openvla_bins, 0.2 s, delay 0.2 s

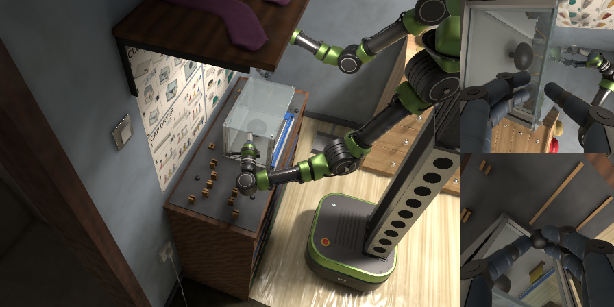R 180 -406 1775, 1 65 76, 91 -32 26, 12, tips 0 -15 145, 12 14 146, -12 15 147. L 78 -49 1435, 6 -43 90, 5 -90 -43, 16, tips 0 17 145, 12 -16 147, -12 -16 146. Base. Camera 2105, 0 -65 -76

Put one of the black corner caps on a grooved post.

108 132 104 128 128 129 0 128 128 128 128 128 128 128 128 128 128 128 128 128 128 128 31 128 128 128 128 128 128 128 128 128 128 128 128
